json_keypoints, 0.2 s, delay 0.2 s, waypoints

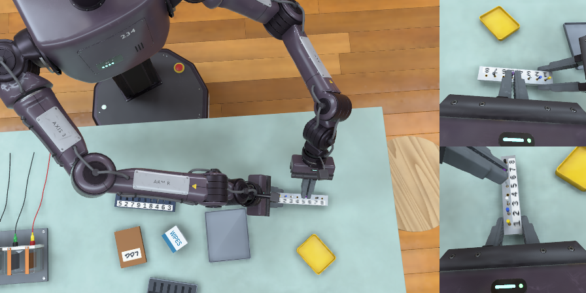R 620 199 20, 35 56 -75, 85 -53 0, 30. L 646 268 61, 58 -37 -72, -53 -85 0, 4. Base. Camera 585 13 1332, -14 8 -99, 48 87 1
{"right": {"points": [577.8, 131.2, 110.2, 599.1, 211.8, 20.4, 641.3, 185.4, 20.4]}, "left": {"points": [576.0, 312.6, 148.2, 639.7, 258.0, 61.5, 652.3, 278.0, 61.4]}, "base": [0.0, 0.0, 0.000]}

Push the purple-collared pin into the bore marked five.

{"right": {"points": [578.2, 130.8, 109.9, 611.0, 204.5, 20.4, 629.2, 193.3, 20.4]}, "left": {"points": [576.1, 311.7, 135.2, 640.1, 259.1, 47.8, 651.2, 276.3, 47.9]}, "base": [0.1, -0.2, 0.000]}
